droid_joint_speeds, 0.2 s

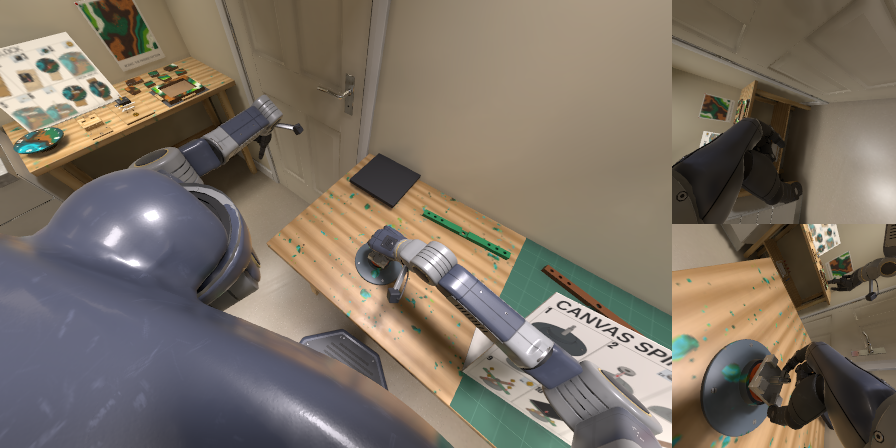R joints 23 46 -94 96 32 -50 -16, 419 89 62, 40 -2 -92, 6 100 0, 35, tips 14 12 124, 15 78 125, 6 45 63, -10 43 56, -22 42 51. L joints 69 72 -87 58 33 -66 37, 496 648 130, -28 28 -92, -72 -69 1, 39, tips 15 -10 125, 15 -83 125, 6 -44 74, -10 -40 66, -21 -39 60. Torso joints 628. Base. Head 34 57. Camera 91 42 676, 44 30 -84, 56 -83 0

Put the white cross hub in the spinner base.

[0.00, 0.01, 0.01, 0.00, 0.01, 0.00, 0.00, 0.61, 0.000, -0.015, 0.000, 0.000, 0.023, 0.001, 0.000, 0.000, 0.000, 0.000, 0.000, 0.000, 0.000, 0.000, 0.000, 0.03, -0.11, -0.03, 0.53, 0.05, -0.14, 0.18, 0.73, 0.000, -0.026, 0.000, 0.000, 0.025, 0.000, 0.000, 0.000, 0.000, 0.000, 0.000, 0.000, 0.000, 0.000, 0.000, 0.003, 0.000, 0.000, 0.00, 0.00, 0.00]
